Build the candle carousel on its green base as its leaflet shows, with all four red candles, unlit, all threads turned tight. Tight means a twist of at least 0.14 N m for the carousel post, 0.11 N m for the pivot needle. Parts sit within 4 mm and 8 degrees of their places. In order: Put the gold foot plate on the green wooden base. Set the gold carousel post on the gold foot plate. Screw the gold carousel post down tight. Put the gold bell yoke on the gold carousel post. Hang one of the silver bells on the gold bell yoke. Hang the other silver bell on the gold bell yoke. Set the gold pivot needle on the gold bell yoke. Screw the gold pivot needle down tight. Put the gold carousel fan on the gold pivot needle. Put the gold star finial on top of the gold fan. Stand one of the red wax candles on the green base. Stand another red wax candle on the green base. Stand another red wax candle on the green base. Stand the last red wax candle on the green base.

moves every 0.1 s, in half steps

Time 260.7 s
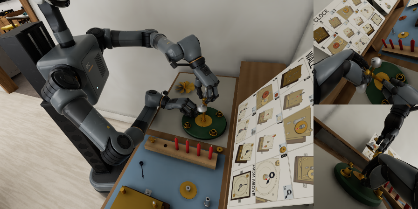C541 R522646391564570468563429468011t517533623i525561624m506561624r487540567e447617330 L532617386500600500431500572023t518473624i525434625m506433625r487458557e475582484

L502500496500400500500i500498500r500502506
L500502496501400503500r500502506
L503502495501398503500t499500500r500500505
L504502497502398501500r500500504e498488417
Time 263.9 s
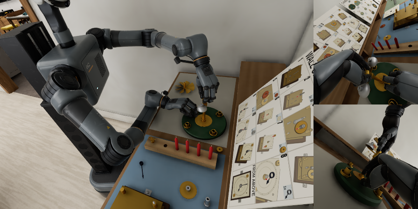C541 R522646391564570468563429468011t517533623i525561624m506561624r487540567e447617330 L532617385500600500468500595014t518469624i525440625m506438625r487458557e475581482

hold
L502500501500496500500t499491498i500505499m500506498r500499499
Rt498487502 L502500501500492500500t500497499i500502499m500502499r500499500
Lt500501500i500499500m500499500r500501500
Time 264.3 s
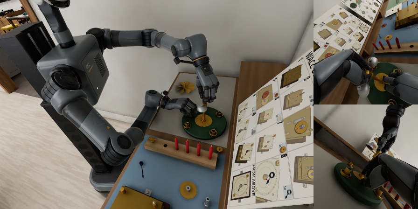C541 R522646391564570468563429468011t517533623i525561624m506561624r487540567e447617330 L532617385500600500464500593015t517470624i525439625m506438625r486457557e475581482

L502502501499492502500i500499500r500501501
L502502501501460503500t500502500i500498500m500499500
L503502499502422501500t500502500i500498500m500498500
L502502496500406500500t500504500i500496500m500496500
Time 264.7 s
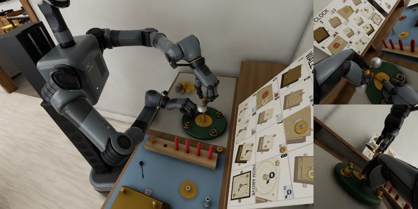C541 R522646391564570468563429468011t517533623i525561624m506561624r487540567e447617330 L532617386500600500431500572020t517472624i525436625m506435625r487458557e475581484

L500500496500400500500t500502500e503492474
L502500496502400501500
L505502496502400501500i500498499m500499499r500501504
Rt499486502 L503502495502398501500m500500499r500501505
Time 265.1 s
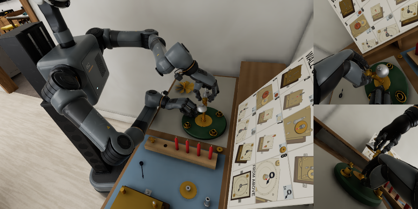C541 R522646392564570468563429468011t517533623i525561624m506561624r487540567e447617330 L532617385500600500400500505025t517474624i525433625m506432625r487459560e476580474

L502502496502404501500i500499500r500501506e490492410
L501502498502438501500r500500505
L500502500502476501500r500500504
hold
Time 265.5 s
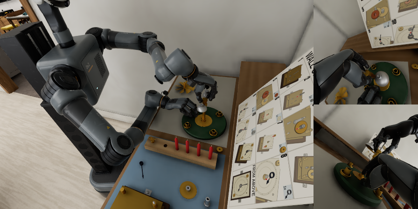C541 R522646391564570468562429468012t517533623i525561624m506561624r487540567e447617330 L532617385500600500406500467025t517474624i525432625m506432625r487460566e474579462

hold
L501502498500504500500t500498500i500503500m500502500
L501502498500508500500t500495500i499506500m500505500
L502502501500508500500m500505500
